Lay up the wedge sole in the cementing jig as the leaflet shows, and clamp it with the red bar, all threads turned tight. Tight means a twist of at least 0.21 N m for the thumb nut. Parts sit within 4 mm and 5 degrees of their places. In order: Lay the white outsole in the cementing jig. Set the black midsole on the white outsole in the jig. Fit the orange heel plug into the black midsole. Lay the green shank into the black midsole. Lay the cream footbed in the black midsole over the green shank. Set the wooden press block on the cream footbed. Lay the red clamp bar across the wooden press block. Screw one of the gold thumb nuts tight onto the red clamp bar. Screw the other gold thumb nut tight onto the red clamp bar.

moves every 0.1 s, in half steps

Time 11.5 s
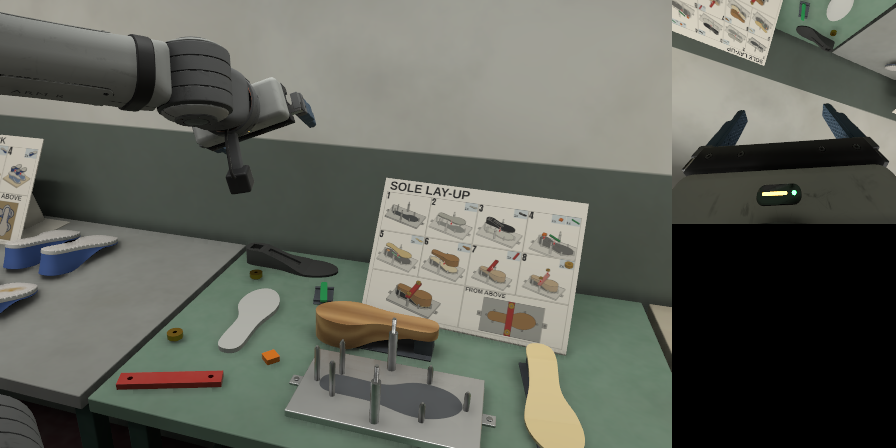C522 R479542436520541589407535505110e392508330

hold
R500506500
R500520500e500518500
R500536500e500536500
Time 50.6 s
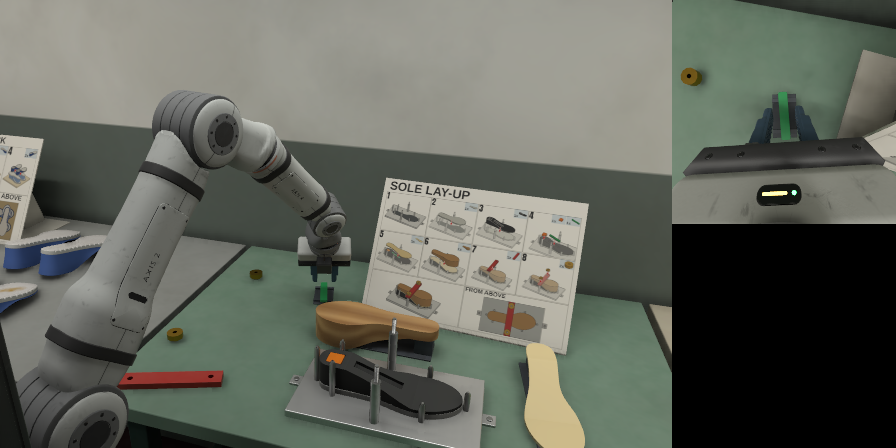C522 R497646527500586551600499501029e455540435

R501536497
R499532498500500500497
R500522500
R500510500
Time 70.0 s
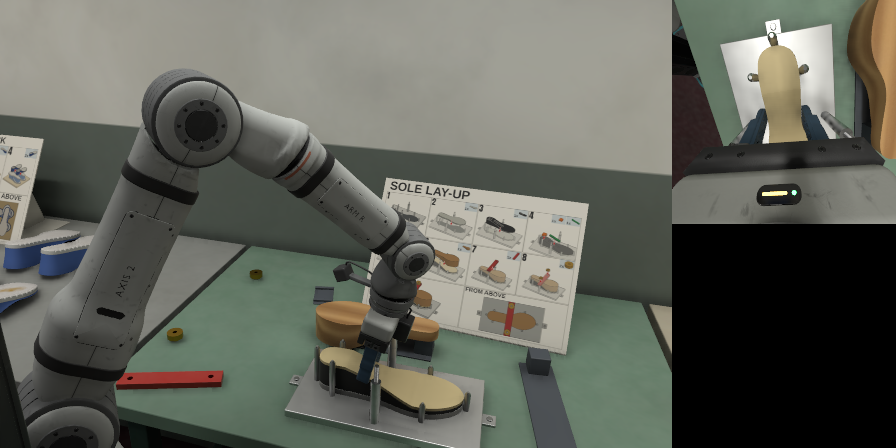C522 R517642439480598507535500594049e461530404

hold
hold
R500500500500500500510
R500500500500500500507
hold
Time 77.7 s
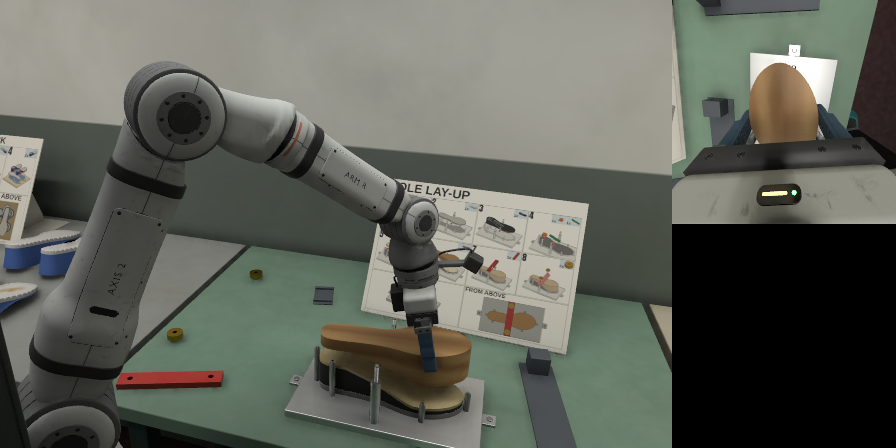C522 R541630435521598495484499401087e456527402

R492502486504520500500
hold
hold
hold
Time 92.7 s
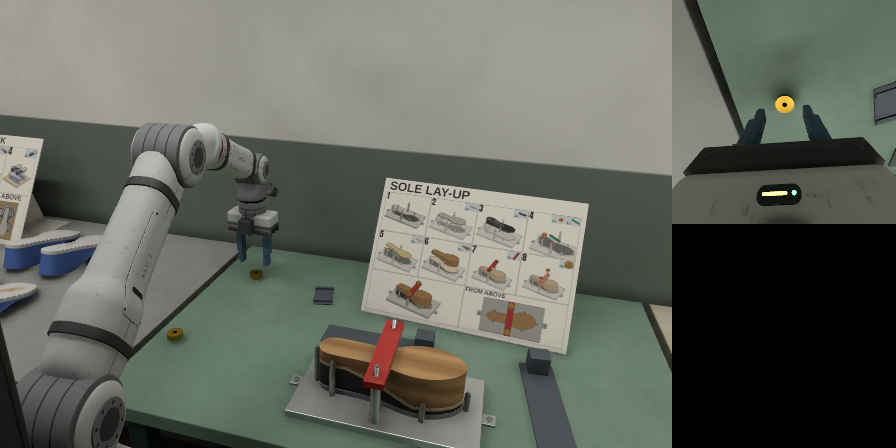C522 R456646546500600500594500466053e436557461

R503538501500502500500
R500536500
R500530500
R500524500
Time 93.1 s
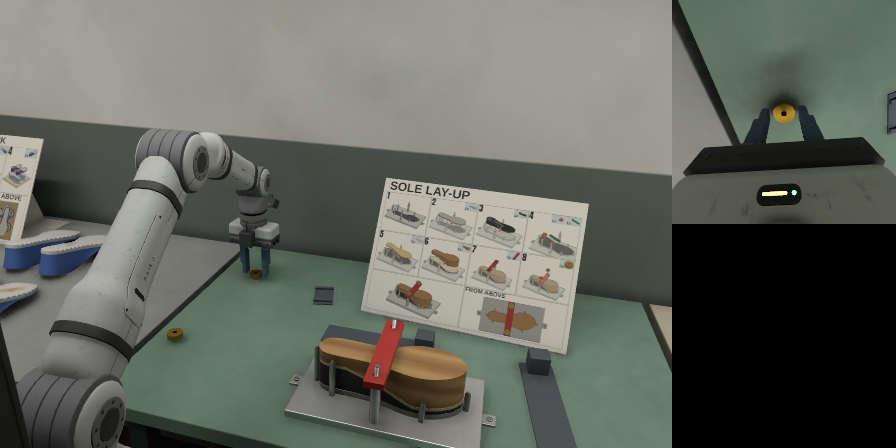C522 R456653547500600500594500466041e437560463

R500512500
hold
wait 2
R500500500500500500460
hold
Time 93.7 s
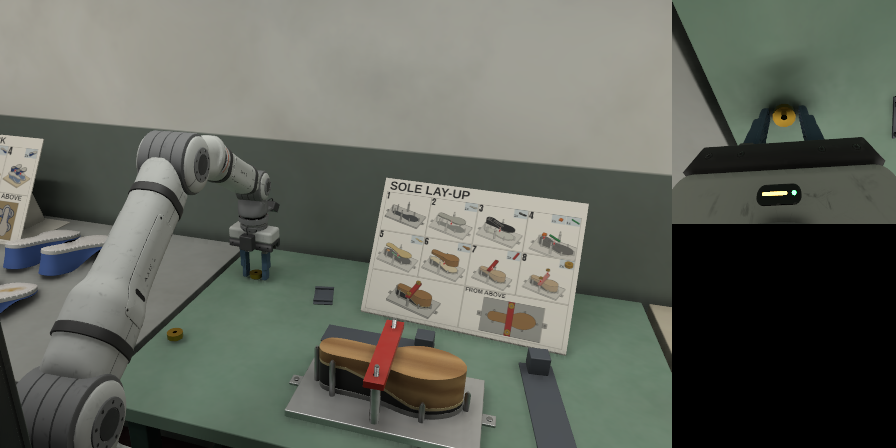C522 R456655547500600500594500466041e437560464

hold
hold
hold
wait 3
R506478494501496502500
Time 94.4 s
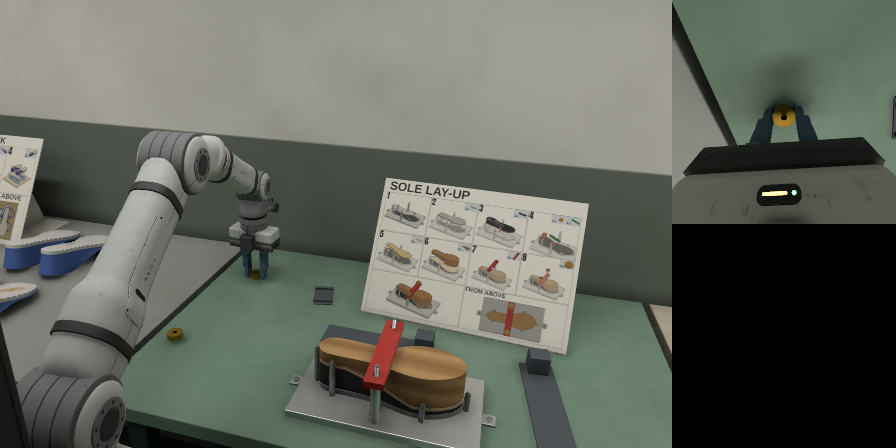C522 R456655547500600500594500466030e437560464

R513458487504490500500
R535444469511476495500
R556444454518462491500
R575444438524450485500
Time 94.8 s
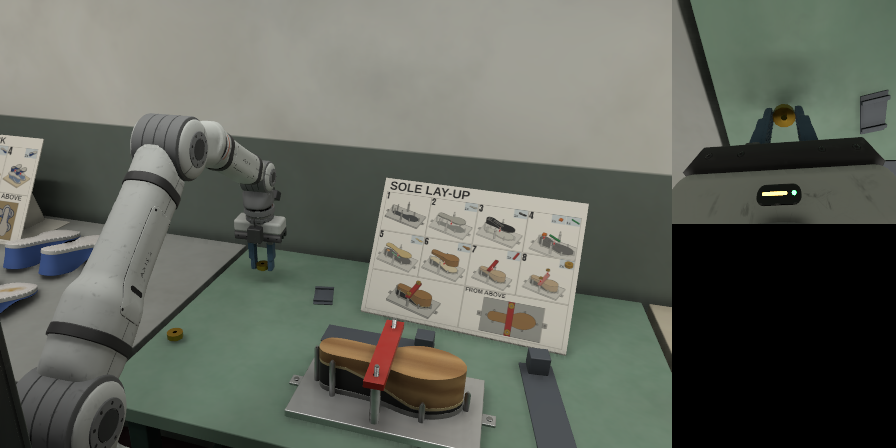C522 R463645541502600508598499482030e438550454

R584446426527442479500
R588452418526438473500
R589456415522438468500
R588462414513438464500
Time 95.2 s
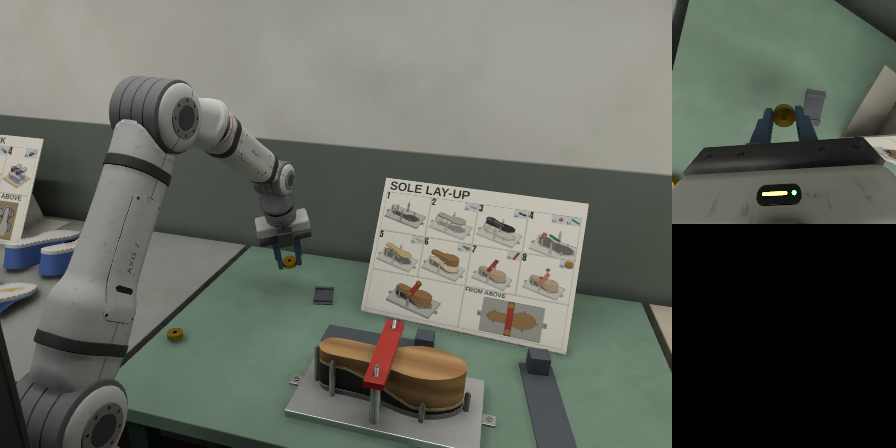C522 R480635524512595529595481524030e441534433

R588464409504438460500
R586468406493438462500
R583470402484440465500
R581474399475438471500
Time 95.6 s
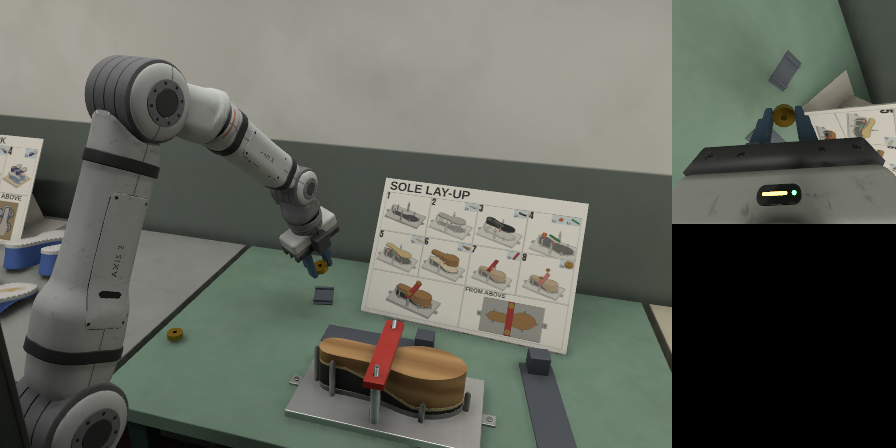C522 R498628504522591535567460562030e441527417

R581476395469438477500
R578480394463436485500
R573480393458436493500
R569484395459436502500
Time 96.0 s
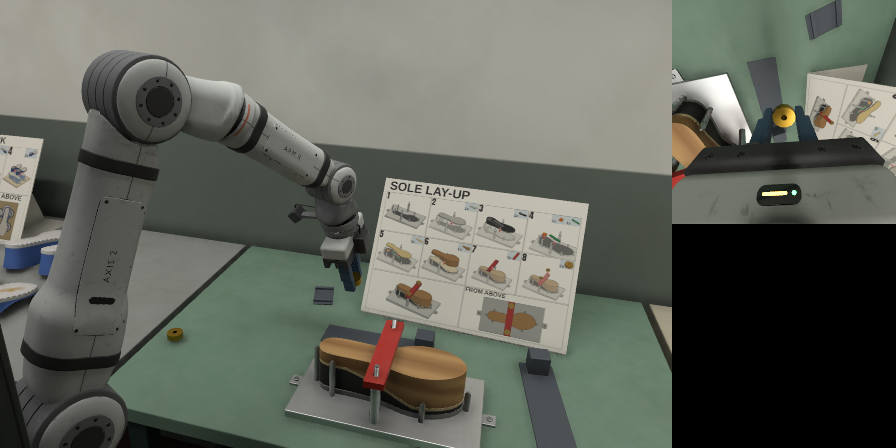C522 R514624481519596521526474593030e445525410

R563488396461436509500
R557492405467440515500
R548494417474448516500
R536500436482458513500
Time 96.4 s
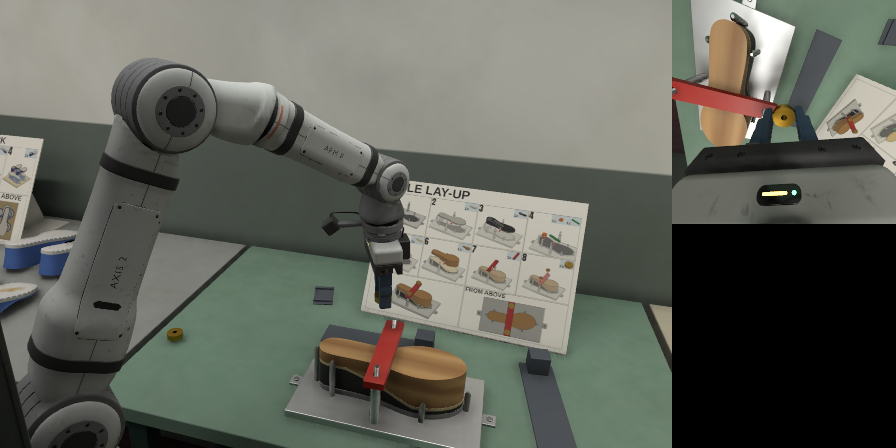C522 R525622460504600504485496599030e453528408

R524506455489470509500
R512508477494484506500
R505502492
hold
